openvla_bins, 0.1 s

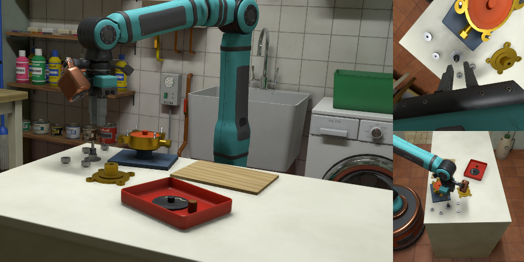R -261 -28 1241, -5 98 21, 70 18 -69, 24. Camera 351, 6 -98 -21

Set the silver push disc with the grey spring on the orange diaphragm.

127 133 129 128 128 128 55
